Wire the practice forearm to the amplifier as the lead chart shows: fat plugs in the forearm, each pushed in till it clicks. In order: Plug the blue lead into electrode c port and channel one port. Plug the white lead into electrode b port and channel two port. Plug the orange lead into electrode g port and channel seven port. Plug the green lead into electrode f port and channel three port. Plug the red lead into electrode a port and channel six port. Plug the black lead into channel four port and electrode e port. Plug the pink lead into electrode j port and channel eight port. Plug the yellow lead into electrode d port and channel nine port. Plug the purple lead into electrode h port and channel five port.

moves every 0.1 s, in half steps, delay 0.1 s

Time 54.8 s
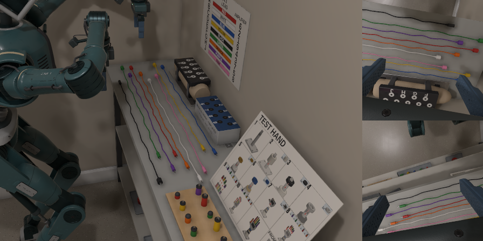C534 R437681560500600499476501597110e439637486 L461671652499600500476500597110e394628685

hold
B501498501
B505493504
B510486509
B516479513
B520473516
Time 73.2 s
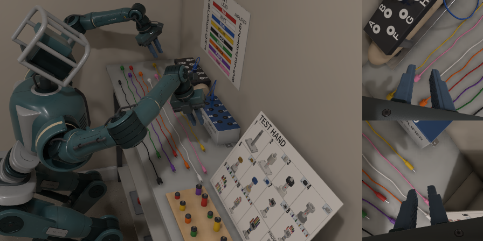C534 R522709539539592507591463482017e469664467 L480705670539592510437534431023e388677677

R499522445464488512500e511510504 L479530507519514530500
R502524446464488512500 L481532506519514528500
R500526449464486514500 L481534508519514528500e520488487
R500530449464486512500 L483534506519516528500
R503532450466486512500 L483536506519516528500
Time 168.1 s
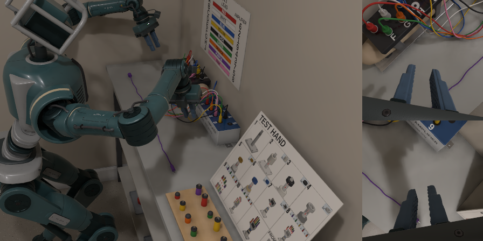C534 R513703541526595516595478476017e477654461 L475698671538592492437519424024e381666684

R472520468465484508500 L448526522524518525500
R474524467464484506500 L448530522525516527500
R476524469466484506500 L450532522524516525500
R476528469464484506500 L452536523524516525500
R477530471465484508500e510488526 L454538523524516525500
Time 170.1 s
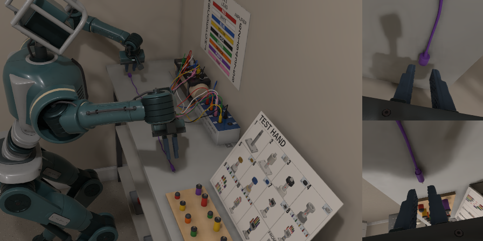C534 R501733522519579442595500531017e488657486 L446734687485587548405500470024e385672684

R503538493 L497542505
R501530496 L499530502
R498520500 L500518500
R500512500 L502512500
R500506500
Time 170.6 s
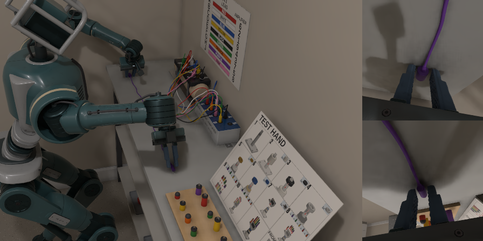C534 R501741521519579442595500531017e490661487 L445742688484587547405500468024e386674685

L500502500
R500502500500502500483 L500502500500500500476
hold
hold
hold
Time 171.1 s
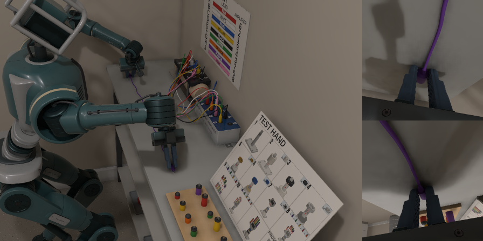C534 R501742521518579441595500530010e490661487 L445742688484586547405500468017e386675685

R502498501 L502498500
R503476505 L505476497
R505448511 L512448491
R515424521508502498500 L525422484495496495500
R528414532516508496500 L540412478489492488500e517462492
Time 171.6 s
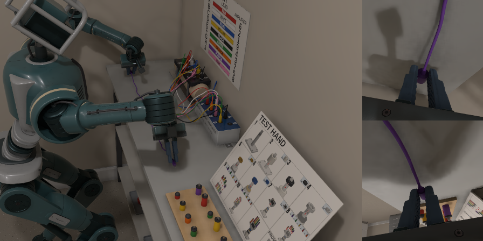C534 R502735522519579442595500530010e489659487 L447735686484587547405500468016e386673684

R541414542523512495500 L551412474484490483500e521464491
R550420548527512494500 L561416471483488481500e526470490
R557428550532514495500 L571422469481486480500e538472485
R559436552532516495500 L577428468479486478500
R559444552533516492500 L578434465476486475500
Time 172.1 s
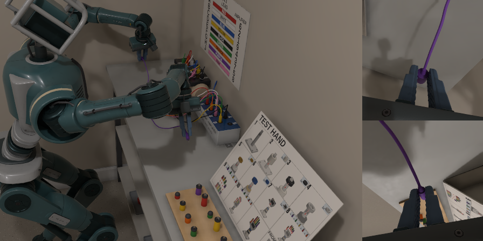C534 R514714534516590460598490517010e486651484 L463713679494595532410509457016e393665682

R557452552533514492500 L577442468476484475500
R554460549535514492500 L575450470478484474500
R554466547534516494500 L573456471478484474500
R551472544534516494500e502500508 L568464474477484472500
R549476544533516492500 L566468474475484473500
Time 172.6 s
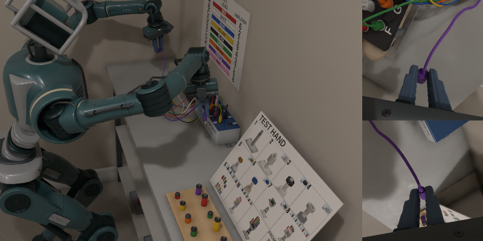C534 R530703548518598488598482496010e486650487 L485699670515598510422518440016e404660677

R546478541535516492500 L562474477476484475500
R544484537533516492500 L561478478478486474500
R543488535533516492500 L557482481478484474500
R541490536533516492500 L553484480476484475500
R538494532536516494500 L549490480476484475500
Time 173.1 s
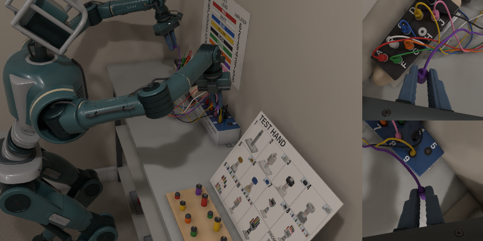C534 R542699558525596515595479476010e487653487 L500693665537593493437520425016e408662675

R534498531536516494500 L547492483477484472500
R531502528534516494500 L544496486478484474500
R529504528533516492500 L542498486476484475500
R528508524533516492500 L538506487476484475500
R526510525534516494500 L534508488477484472500
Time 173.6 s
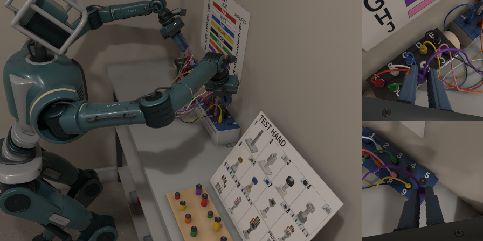C534 R549699565533587537589483458010e488658484 L511692661557581483451516414016e408667676

R525514521534516494500 L533512490477484472500
R521520520534516494500 L530516489476484475500e480526511
R518526516535516492500e498524474 L527524492476484475500
R516532515533514492500 L523530493478486474500
R513544513528512496500 L518544496480488478500
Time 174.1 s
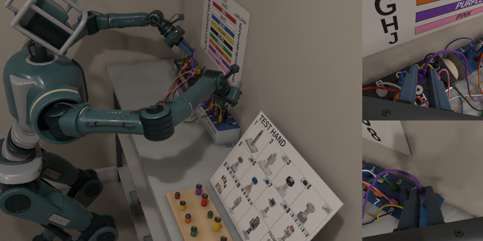C534 R555704570545570555581494442010e488665478 L519697658576560478468506406016e404674679

R511560510522510497500 L513558495484490483500
R508560506 L508560498
R500552502504502499500 L504554499497498497500
R500540500 L502540500
R500530500 L500530500
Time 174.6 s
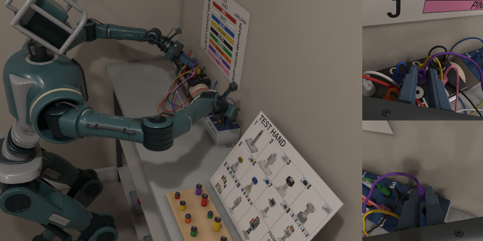C534 R557718572550562561578500437010e489672476 L521711657584550477474500403016e401683681

R500516500 L498518500
hold
hold
R500508500
R498504499 L499504502499500502500
R495496497 L497496503497500505500
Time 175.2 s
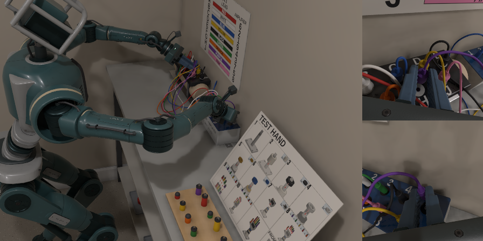C534 R557720572550561561578500437010e489674476 L521713657584549477474500404016e401684681

R490492492 L489492505
R487490487 L483492506
R489494486 L483496506
R494500491 L491500504
R497506497 L496506501498500500500
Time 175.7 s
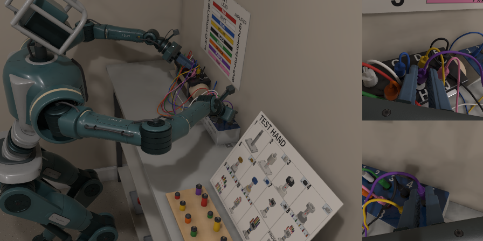C534 R554719570550562561578500437010e487673473 L518712659583551477474499404016e398684682

R500510498 L498510500
R500516498 L498514500
R500522500 L498516500
R500530498499500502500 L498524500500500502500
R498534499496500507500 L498530500499500506500
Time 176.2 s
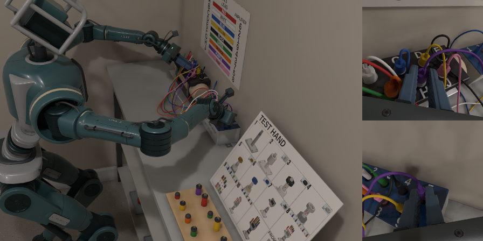C534 R554722569550561561578500437010e488675473 L518714658584549476474498404016e398685682

R498534499494500508500 L498538500498500511500
R498540499492500508500e505498513 L500542500499500513500
R497544497492500510500e505500511 L498546500
L496538501
R495530497495500505500 L496530501500500508500
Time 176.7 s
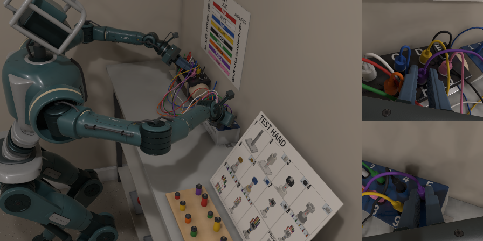C534 R554724569549562561578501437010e488674474 L518715658583550476474497403016e398685681

R498518499497500503500 L498520500499500506500
R498510500497500503500 L500512500501500504500
R500504500499500502500 L500506500500500502500
R500502500 L500504500
R498502500500500500500
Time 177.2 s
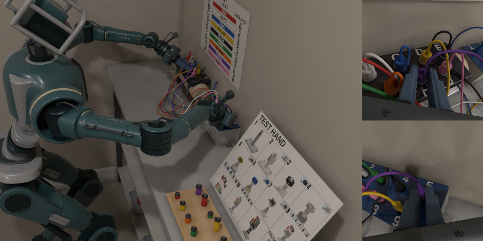C534 R554724569549562561578500437010e488674473 L518715658583550477474498403016e398685682

hold
hold
R500502500498500500510 L500502500500500500510
R500502500498500500507 L500502500500500500508
hold
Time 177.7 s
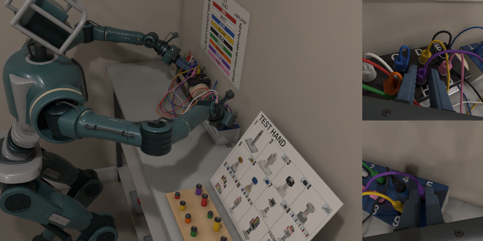C534 R554724569550562560577499437017e488674473 L518715658583550476474498404024e398685682

L501504504
R498496500 L499502504
R493476496 L491488506
R485454489502500500500 L483468508
R476432483504502499500 L474446510
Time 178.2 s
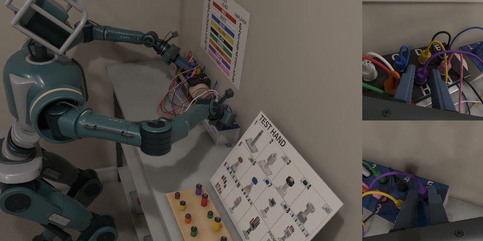C534 R553721568550562560577500437017e487673472 L517714659583551476474498404024e397685682

R466422485503504497540 L466432512500498500540
R459422493508512490540 L461428517499492496540
R453434501513520485540 L459432520500484490540
R450448507516524482540 L460440522501478485540
R452460513518524481540 L460448524501476485540
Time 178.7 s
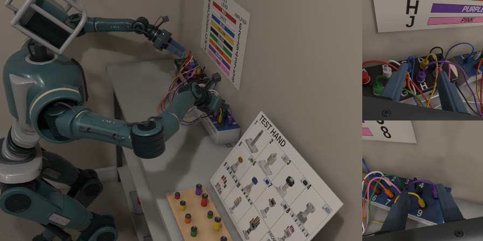C534 R543702566561553559570498429046e483669464 L507696663587547484482499402050e387679684

R450470522516522482540e507508511 L463458527499476486540
R449476528515520484540 L466466529499476486540e456498504
R455484527511514487537 L469478528499482488533e464498502
R466492520508510492500 L474484522500488492500e471498500
R482500512 L487494513499494496500e484500500
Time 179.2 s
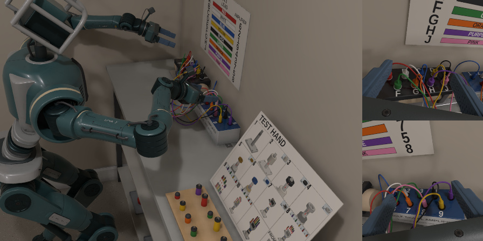C534 R531695572577535553557499418091e485670467 L498687670593536501501500400095e375678686

hold
L500500500
R500500500
hold
hold
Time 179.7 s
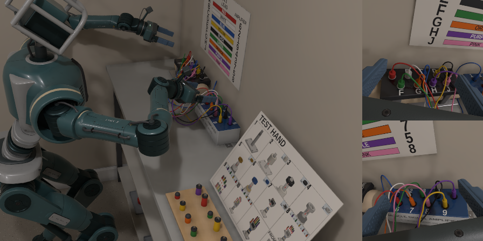C534 R529695573578534552556500417105e486671469 L497686671594534503503500400106e373678686

hold
hold
hold
hold
hold
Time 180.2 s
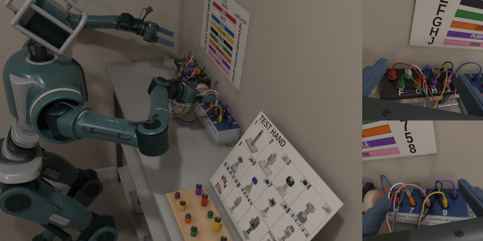C534 R529695573578534552556500417105e486671469 L497686671594535503503500400106e373678686

done
